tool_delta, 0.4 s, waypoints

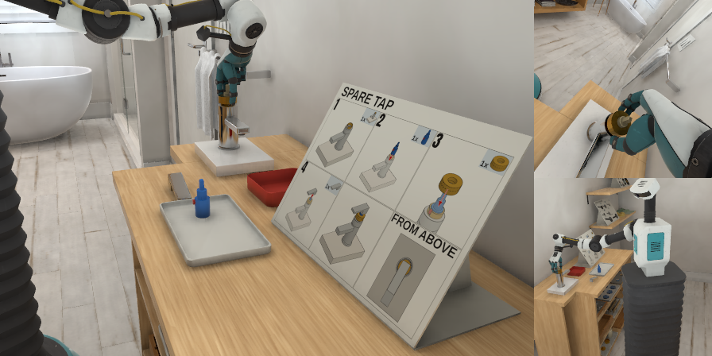R -98 271 1347, 0 100 0, -38 0 92, 48, tips 16 15 124, 24 78 125, 6 78 125, -9 41 56, -22 42 51. Base. Camera 1286, 0 34 94, 100 0 0

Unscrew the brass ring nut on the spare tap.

R502499500500500543506t499497500i500503500m500502500r499499506l501497506 B500500500
